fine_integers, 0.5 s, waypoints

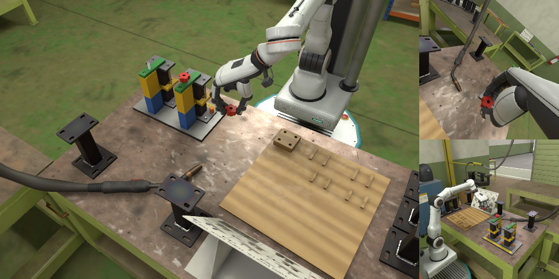R 617 -81 237, 0 1 -100, 26 -97 -1, 26, tips 22 44 176, 34 92 178, 9 89 177, -14 61 79, -31 59 72. Base. Camera 1283 312 981, -53 -39 -76, -54 84 -5
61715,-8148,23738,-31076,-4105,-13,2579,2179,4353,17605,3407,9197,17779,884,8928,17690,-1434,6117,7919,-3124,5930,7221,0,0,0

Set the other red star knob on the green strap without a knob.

59198,-26706,28881,-31090,-4370,-103,1088,2731,8085,16157,3055,6982,16995,792,7370,17013,-1457,6195,7844,-3076,5961,7193,-2,-5,1
